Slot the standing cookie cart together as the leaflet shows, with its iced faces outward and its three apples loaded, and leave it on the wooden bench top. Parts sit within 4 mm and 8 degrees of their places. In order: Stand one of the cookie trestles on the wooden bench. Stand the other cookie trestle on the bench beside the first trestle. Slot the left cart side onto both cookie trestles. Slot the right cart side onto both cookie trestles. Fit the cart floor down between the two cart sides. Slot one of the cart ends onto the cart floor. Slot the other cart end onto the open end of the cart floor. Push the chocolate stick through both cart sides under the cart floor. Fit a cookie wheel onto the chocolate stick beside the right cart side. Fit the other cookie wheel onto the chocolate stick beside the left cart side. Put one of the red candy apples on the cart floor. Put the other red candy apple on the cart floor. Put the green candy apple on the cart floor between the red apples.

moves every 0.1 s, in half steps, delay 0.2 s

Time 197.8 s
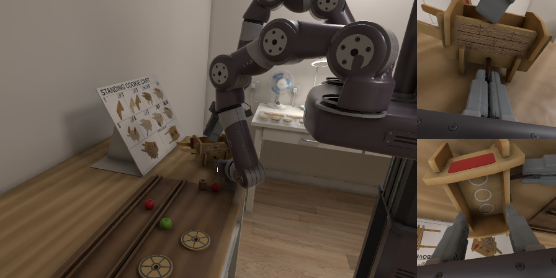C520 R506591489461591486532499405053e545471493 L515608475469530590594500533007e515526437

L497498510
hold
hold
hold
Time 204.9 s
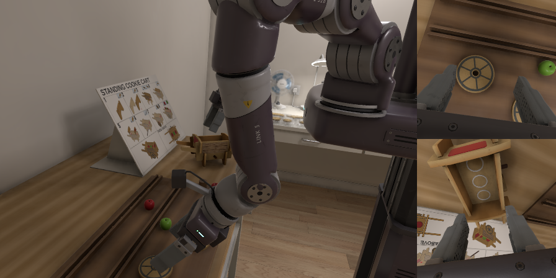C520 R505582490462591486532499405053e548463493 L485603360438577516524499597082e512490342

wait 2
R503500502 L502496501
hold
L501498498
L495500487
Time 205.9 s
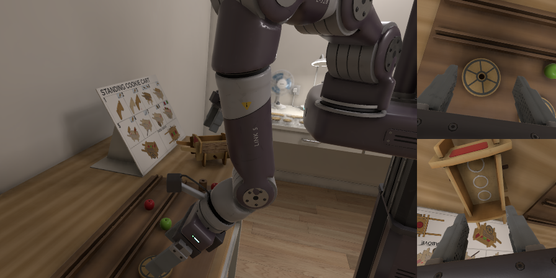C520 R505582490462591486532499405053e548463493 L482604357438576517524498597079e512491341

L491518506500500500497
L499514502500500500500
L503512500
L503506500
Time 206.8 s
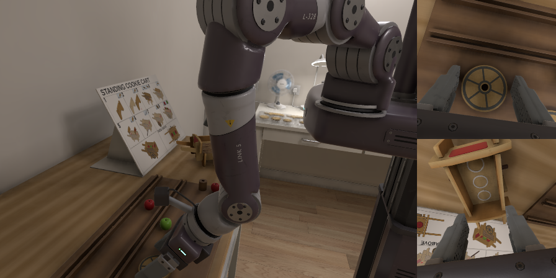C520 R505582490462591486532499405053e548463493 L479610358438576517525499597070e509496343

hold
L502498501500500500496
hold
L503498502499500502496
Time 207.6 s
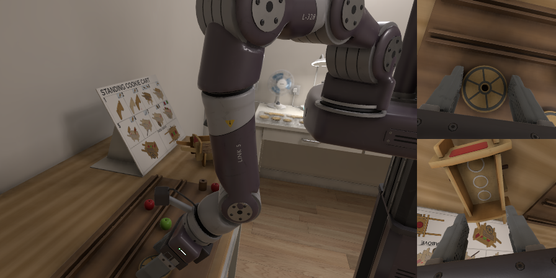C520 R505582490462591486532499405053e548463493 L479610358438576517524499597064e509496343

L502498501
hold
L500494500
L494476498495504504500
L487454498487510508500
L477440494481516513500
L473436490477520515500
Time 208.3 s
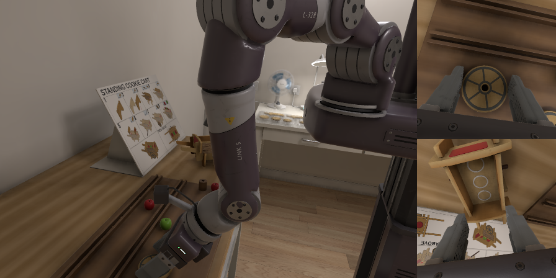C520 R505582490462591486532499405053e548463493 L477605357436575515528504596064e509492344

L471436492474522516500
L475440497474522516500
L477442501474522516500
L481446506472524515500
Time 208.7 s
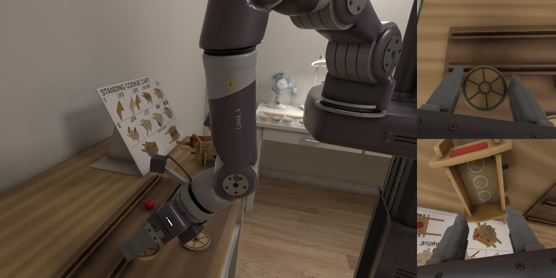C520 R505582490462591486532499405053e548463493 L471592356430570512541525588064e511481347

L485448511473524513500
L489452515475524511500
L492456519473524513500
L494460525475526511500
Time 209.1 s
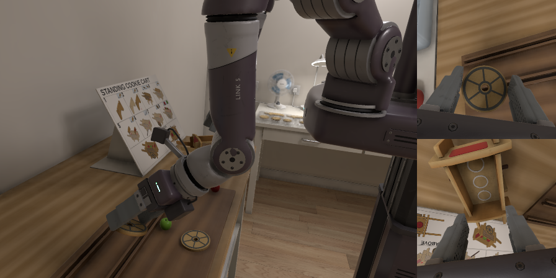C520 R505582490462591486532499405053e548463493 L467581357426566511552546572064e512473351

L496462529474526509500
L500466534474526509500
L505472538476528510500
L510478541475528507500
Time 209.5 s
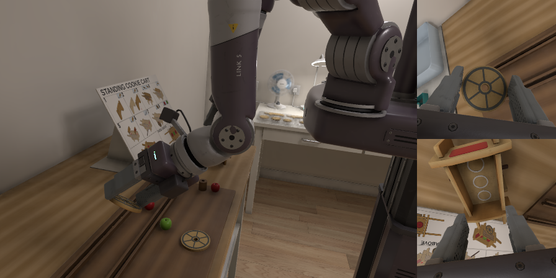C520 R505582490462591486532499405053e548463493 L465573363423563513560562551064e513468356

L512482545477528505500
L515484550477530505500
L518490554479530505500e490492525
L521494557479530505500e490496525
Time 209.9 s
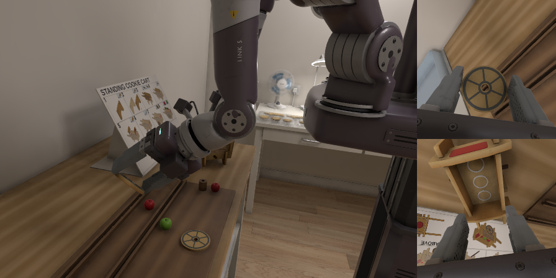C520 R505582490462591486532499405053e548463493 L467570371423562518564571528064e513464362

L524498556480532503500e490496527
Re501502498 L527500559479532502500e491498530
L528504560480532503500
L532508562483532503500
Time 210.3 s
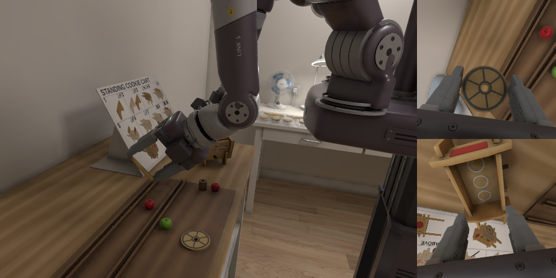C520 R505582490462591486532499405053e548463493 L471569383427563525565576501064e511463368

L534508562483534503500
L536510560482534502500
L536512560483534503500e496508536
L537514558486534502500
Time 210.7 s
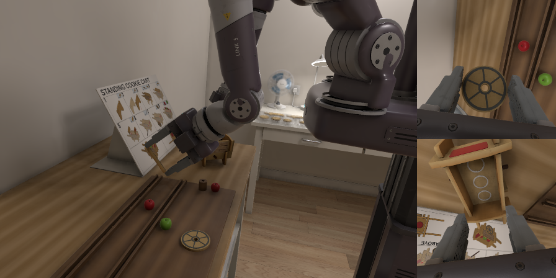C520 R505582490462591486532499405053e548463493 L478571397432566533561575474064e508464376

L540516558486534502500
L538516557485534504500
L538516554485534504500
L539516552487536505500
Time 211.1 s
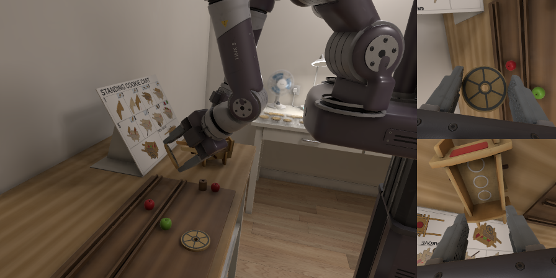C520 R505582490462591486532499405053e549463493 L486575409441569542550572451064e507467385

L540518554487536505500
L540518551488534506500
L538518550488534506500
L538518547488536506500
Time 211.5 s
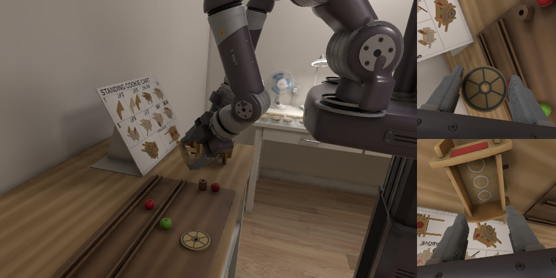C520 R505582490462591486532499405053e549463493 L494579421450572548531567433064e506471395

L537518544489536509500
L537518544490534510500
L536520543490534510500
L533518543490534510500
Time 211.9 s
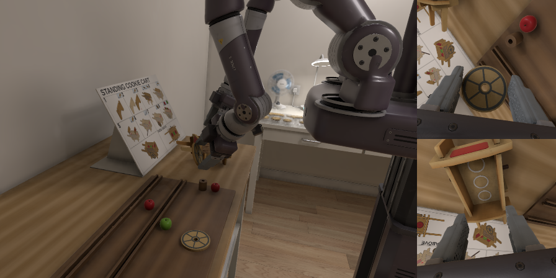C520 R505582490462591486532499405053e549463493 L502584432460573555505561421064e506475405

L530518541491534513500
L531518539492534514500
L529518538494534515500
L528518537494534515500
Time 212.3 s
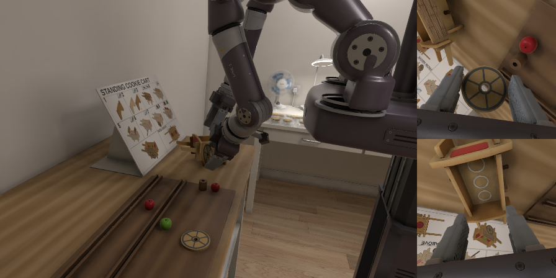C520 R505582490462591486532499405053e549463493 L508588440466574558482556419064e508480415

L525518537493532517500
L523518536494532518500
L520520534495532521500
L517520534495532521500
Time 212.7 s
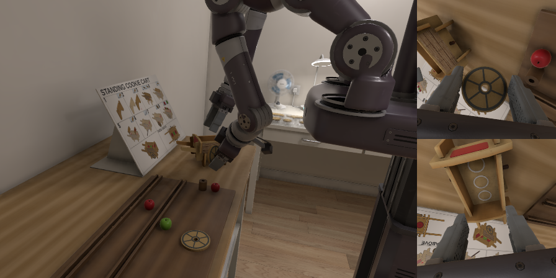C520 R505582490462591486532499405053e549463493 L513592448472573562456548424064e510485423

L515520533495530521500
L514518532496530522500
L512520531496528522500
L508520530497528525500
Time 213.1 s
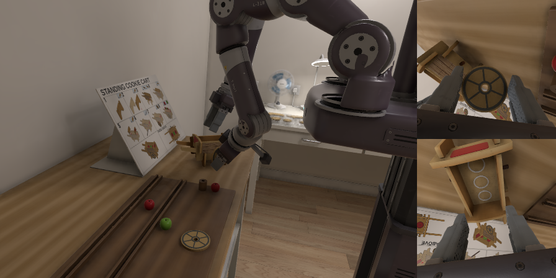C520 R505582490462591486532499405053e549463493 L517597456476572565432536436064e514490430

L505520531499528526500
L501520530499526526500
R501498498 L496522526497524528500
L495520524497522528500
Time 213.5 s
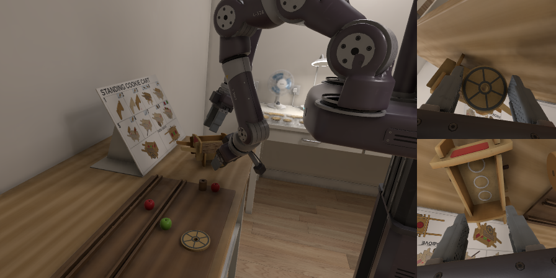C520 R505582490462591486532499405053e549463493 L518602463477568569415521452064e516497435

L493516520499518526500
L495512514499514519500
L500508507500508510500
hold
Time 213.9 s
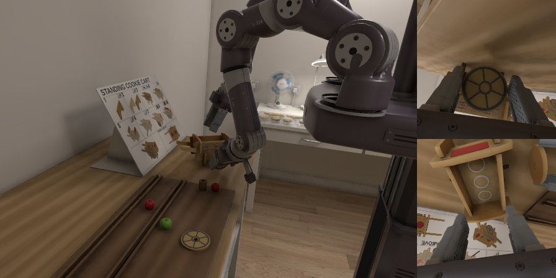C520 R505582490462591486532499405053e549463493 L516606468475565572406502465064e518502438

L501498498
hold
hold
hold
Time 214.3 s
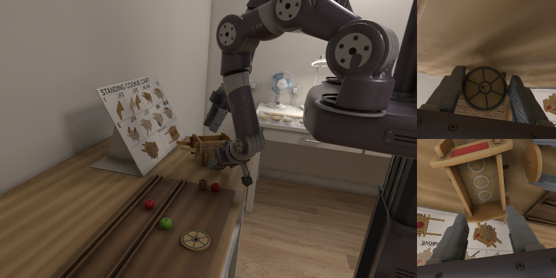C520 R505582490462591486532499405053e549463493 L516607469475564573405500468064e518503438

L501498498
L501498496
hold
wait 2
L499500512
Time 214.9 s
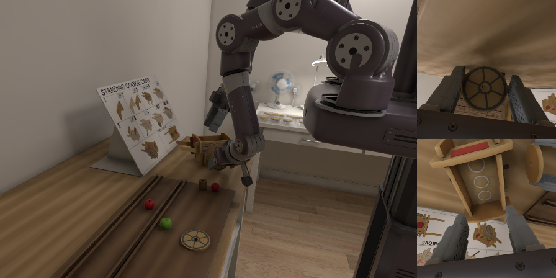C520 R505582490462591486532499405053e549463493 L516607468475564573405500467064e517503437

L496502522
L497502525498498499500
L496502526
L494502525
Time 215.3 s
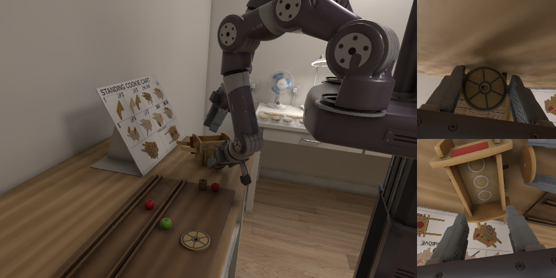C520 R505582490462591486532499405053e549463493 L515608473475565572406500467064e519503440

L496502522
L498500513499498502500
hold
hold
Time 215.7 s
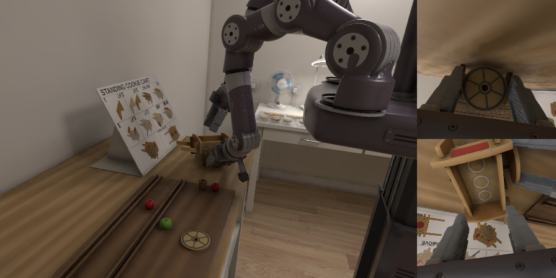C520 R505582490462591486532499405053e549463493 L514609477474565571406500466064e522502443

hold
L499498502
L498498503
L498498503
L499498504
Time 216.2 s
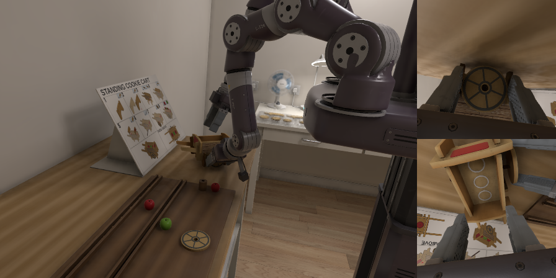C520 R505582490462591486532499405053e549463493 L514609477474565571406500466064e522502443

L499498504
L499500504
hold
L502498501
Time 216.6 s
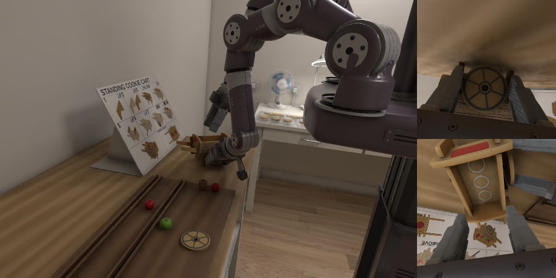C520 R505582490462591486532499405053e549463493 L513609479474565571406500466064e522502444

hold
hold
L501498498500500500511
hold
hold
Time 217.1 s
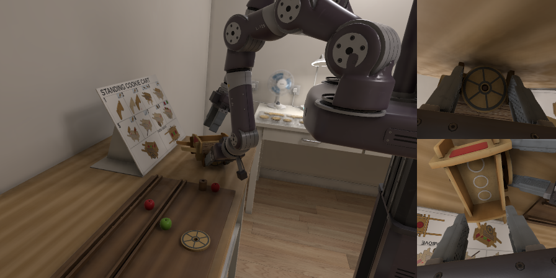C520 R505582490462591486532499405053e549463493 L513609479474565571406500466065e522502444

hold
L502498497
L505498486
L509498477
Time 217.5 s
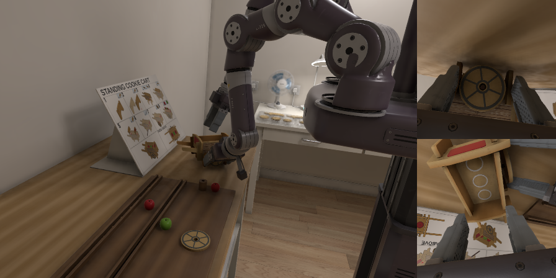C520 R505582490462591486532498405053e549463493 L513609479474565571406500466075e522502444

L507498483
L503498492
hold
hold
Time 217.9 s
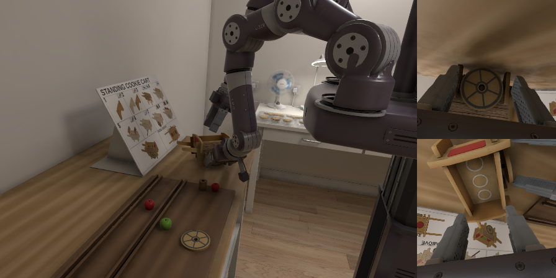C520 R505582490462591486532499405053e549463493 L514608476474565571406500466075e521502443

L503500500500500500496
hold
L501498498500500500496
hold
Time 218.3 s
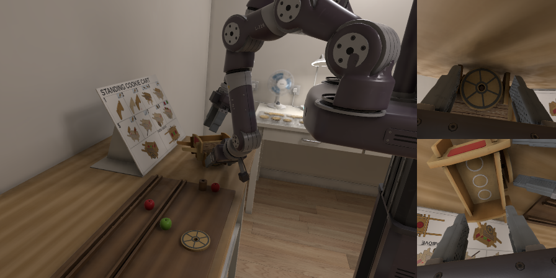C520 R505582490462591486532498405053e549463493 L514609476474565571406500466066e522503443

L501498498502500501496
hold
L501498498500500500496
hold
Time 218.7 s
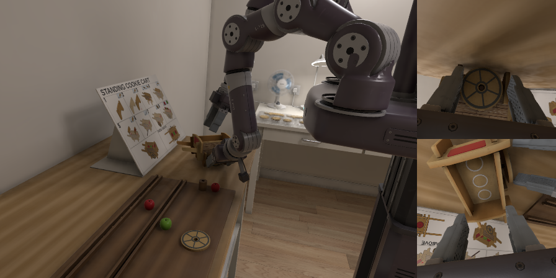C520 R505582490462591486532499405053e549463493 L514609476474565572406500466063e521503442

L503498500500500500496
hold
L501498498500500500496
hold
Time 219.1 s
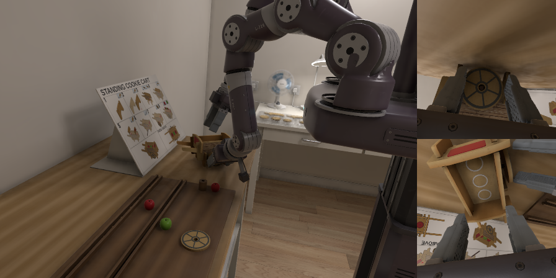C520 R505582490462591486532499405053e549463493 L515609476474565571406500466050e522503443

L500498500500500500496
hold
L501498498500500500496
hold
